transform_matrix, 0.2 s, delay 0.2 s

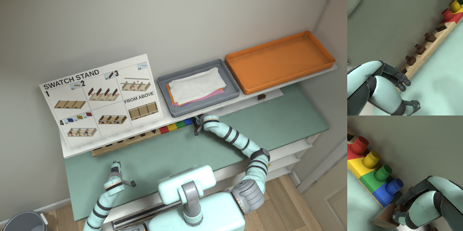R 590 -231 85, 14 0 -99, 99 8 14, 10, tips 13 26 104, 18 48 106, 3 51 105. L 457 229 105, 21 -1 -98, -97 9 -21, 29, tips 13 -19 104, 18 -60 105, 3 -60 105. Base. Camera -142 106 1449, 51 -15 -85, -34 -94 -4
right matrix: -0.084 0.987 0.140 0.590 0.996 0.084 0.003 -0.231 -0.009 0.139 -0.990 0.085; gripper: 0.010; thumb: 0.013 0.026 0.104; index: 0.018 0.048 0.106; middle: 0.003 0.051 0.105
left matrix: -0.091 -0.974 0.205 0.457 -0.996 0.090 -0.014 0.229 -0.005 -0.205 -0.979 0.105; gripper: 0.029; thumb: 0.013 -0.019 0.104; index: 0.018 -0.060 0.105; middle: 0.003 -0.060 0.105
base: 0.000 0.000 0.000

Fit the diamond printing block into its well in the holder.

right matrix: -0.310 0.941 0.132 0.588 0.951 0.308 0.038 -0.153 -0.005 0.138 -0.990 0.085; gripper: 0.000; thumb: 0.016 0.043 0.098; index: 0.017 0.036 0.102; middle: 0.004 0.046 0.103
left matrix: -0.092 -0.974 0.205 0.457 -0.996 0.090 -0.016 0.229 -0.003 -0.206 -0.979 0.105
